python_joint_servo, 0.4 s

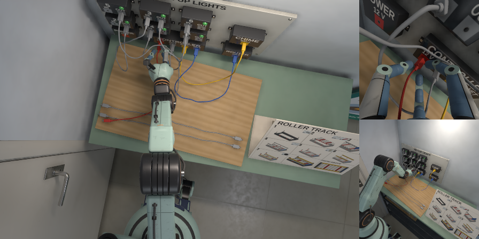R joints -10 37 104 -5 -35 89, 689 144 975, 89 22 -40, 26 -97 3, 30, tips 0 -23 146, 20 12 147, -20 12 146. Torso joints 270. Base. Camera 347 27 2015, 8 -1 -100, 17 -98 2
arm.servo_j([-0.177, 0.641, 1.819, -0.093, -0.613, 1.559])
arm.gripper.move(0.030)
arm.move_thumb(0.000, -0.023, 0.146)
arm.move_index(0.020, 0.012, 0.147)
arm.move_middle(-0.020, 0.012, 0.146)
torso.move(0.270)
base.move(0.000, 0.000, 0.000)

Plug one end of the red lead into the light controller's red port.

arm.servo_j([-0.175, 0.633, 1.811, -0.116, -0.582, 1.627])
arm.gripper.move(0.025)
arm.move_thumb(0.000, -0.019, 0.146)
arm.move_index(0.016, 0.009, 0.147)
arm.move_middle(-0.015, 0.009, 0.147)
